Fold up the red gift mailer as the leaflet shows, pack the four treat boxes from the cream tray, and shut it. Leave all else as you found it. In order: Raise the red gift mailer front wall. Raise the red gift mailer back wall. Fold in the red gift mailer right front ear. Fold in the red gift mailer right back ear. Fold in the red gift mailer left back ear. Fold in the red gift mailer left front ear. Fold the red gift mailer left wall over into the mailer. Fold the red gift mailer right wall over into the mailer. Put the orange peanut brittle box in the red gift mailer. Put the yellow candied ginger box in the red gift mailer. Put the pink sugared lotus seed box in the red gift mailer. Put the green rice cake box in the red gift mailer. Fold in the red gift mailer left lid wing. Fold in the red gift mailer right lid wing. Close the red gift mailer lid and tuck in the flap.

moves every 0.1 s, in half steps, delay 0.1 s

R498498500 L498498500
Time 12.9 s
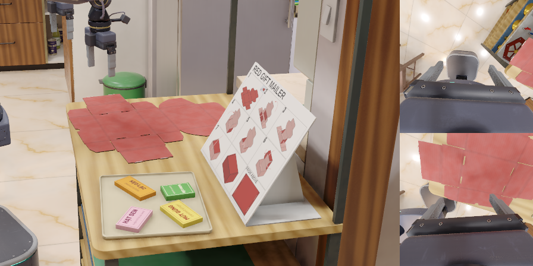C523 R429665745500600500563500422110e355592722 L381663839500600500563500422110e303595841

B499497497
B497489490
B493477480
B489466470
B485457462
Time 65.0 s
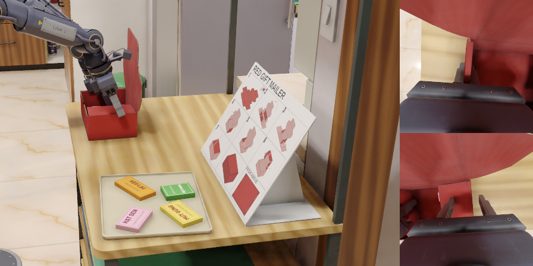C523 R447685710536593509524500403052e370597662 L435702757536593510525500403009e352600763

R496538506496500498500 L498498500
R498536500492500498496
R500532492486500497500
R500530490484500495491
R500524488480500495500
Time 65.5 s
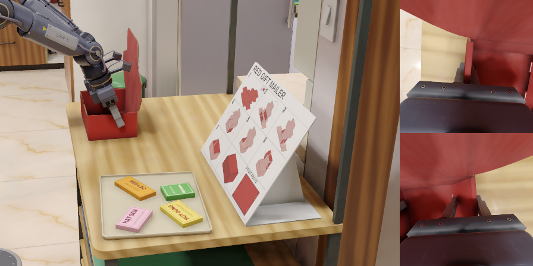C523 R447695710537593504524495403045e372599667 L435702758536593510525500403009e352600764

R500518490482500495490
R502510488486500495500
R503510486488500498490
R503510480488502498490
R503512478484502497490
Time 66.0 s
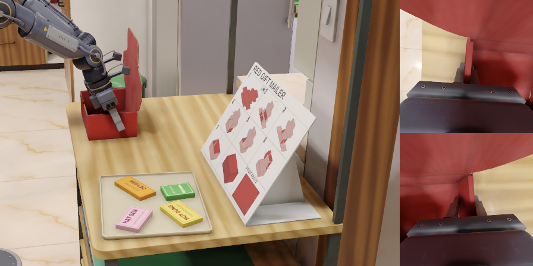C523 R448697708539592497525486404031e372600671 L435702758536593510525500403009e352600764

R503512478484502497490
R503512480486502495490
R507512486490502490500
R508512492493500484496
R508510496497498484500
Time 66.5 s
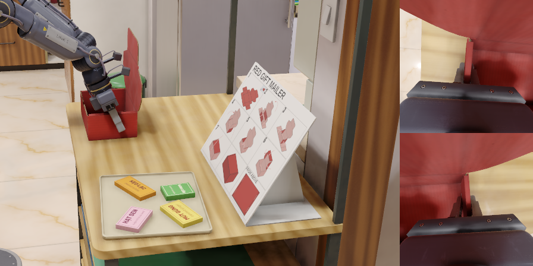C523 R448698706542591494525483405019e371600672 L435702758536593510525500403009e352600764

R508510496498498488496
R508514496496500488500
R508516496496502488500
R506522494496502492505
R506528494
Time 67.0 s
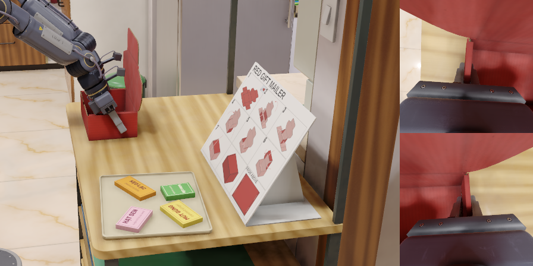C523 R450698706551586497525482405019e368599675 L435702758536593510525500403009e352601763

R504530494
R502528494492504498510
R502526492492504500505
R502528492 L498496498500500500515
hold
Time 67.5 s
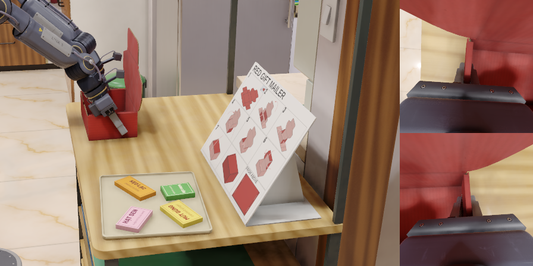C523 R450700706552585499525483405019e369599675 L435702758536593510525500403009e352601763

hold
hold
hold
hold
R504518496498502494500
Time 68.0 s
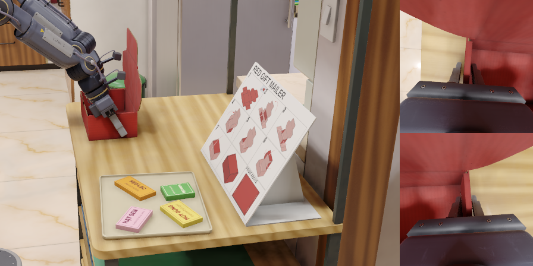C523 R450701705551586496525480405025e370600676 L435701757536593510525500403024e352600763

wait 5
L500500498
hold
hold
L500498500
hold
R504510496498502494506 L500496500500500500506
R504496496 L500492498
R490464496506502502500 L490468496
R466420495517502515500 L470428491
R455398478523502527536 L454404494500500502500
